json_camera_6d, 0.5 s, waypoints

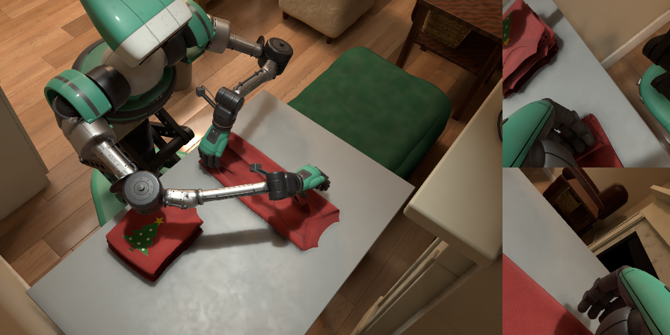R 172 64 1342, 27 52 81, 64 -73 25, 26, tips 15 26 124, 21 67 125, 4 68 125, -13 68 121, -28 70 109. L -113 -43 1406, 12 38 92, 63 -75 22, 25, tips 15 -27 124, 21 -67 125, 4 -67 125, -13 -67 121, -28 -70 109. Base. Camera 1952, 5 -56 -83
{"right": {"position": [0.172, 0.064, 1.342], "rotation": [-0.724, -0.452, 0.522, 0.637, -0.728, 0.253], "gripper": 0.026, "thumb": [0.015, 0.026, 0.124], "index": [0.021, 0.067, 0.125], "middle": [0.004, 0.068, 0.125], "ring": [-0.013, 0.068, 0.121], "little": [-0.028, 0.070, 0.109]}, "left": {"position": [-0.113, -0.043, 1.406], "rotation": [-0.770, -0.550, 0.323, 0.627, -0.746, 0.225], "gripper": 0.025, "thumb": [0.015, -0.027, 0.124], "index": [0.021, -0.067, 0.125], "middle": [0.004, -0.067, 0.125], "ring": [-0.013, -0.067, 0.121], "little": [-0.028, -0.070, 0.109]}, "base": [0.000, 0.000, 0.000]}

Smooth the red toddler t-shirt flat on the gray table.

{"right": {"position": [0.192, 0.038, 1.354], "rotation": [-0.711, -0.451, 0.539, 0.635, -0.741, 0.218], "gripper": 0.026, "thumb": [0.015, 0.026, 0.124], "index": [0.021, 0.068, 0.125], "middle": [0.004, 0.068, 0.125], "ring": [-0.013, 0.068, 0.121], "little": [-0.028, 0.070, 0.109]}, "left": {"position": [-0.095, -0.060, 1.419], "rotation": [-0.765, -0.553, 0.329, 0.627, -0.755, 0.190], "gripper": 0.025, "thumb": [0.015, -0.026, 0.124], "index": [0.021, -0.067, 0.125], "middle": [0.004, -0.067, 0.125], "ring": [-0.012, -0.067, 0.122], "little": [-0.028, -0.070, 0.110]}, "base": [0.000, 0.000, 0.000]}
